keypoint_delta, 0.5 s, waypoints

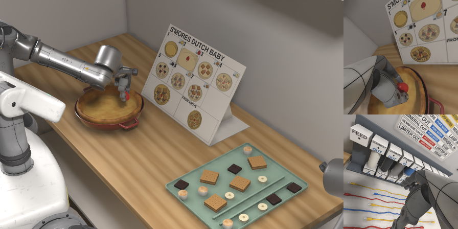R 436 926 851, 0 100 0, 97 0 24, 104, tips 9 -10 133, 25 112 135, 7 113 135, -11 113 131. L -179 1051 1640, 0 100 0, -18 0 -98, 13, tips 15 -29 134, 16 -70 135, 7 -48 70, -11 -46 62. Base. Camera 1163, -1 57 82, 100 1 0

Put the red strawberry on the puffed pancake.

R500500500 L433509549502499513496499487t498493498i501508498m500501500r500500500 B500500500
